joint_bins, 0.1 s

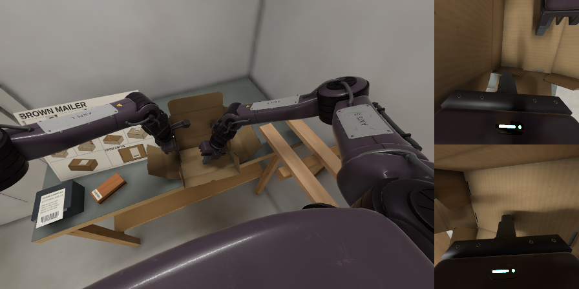R joints 79 40 -112 88 -41 8 140, 492 -105 16, 2 43 -90, -2 -90 -43, 0. L joints 88 14 -108 76 -57 -3 57, 563 -1 85, 18 -17 -97, -98 8 -20, 0. Torso joints 750. Base. Head -20 54. Camera 123 -26 671, 55 -20 -81, -34 -94 0

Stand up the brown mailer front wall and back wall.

128 128 128 128 128 128 128 0 128 128 128 128 128 128 128 0 128 128 128 128 128 128
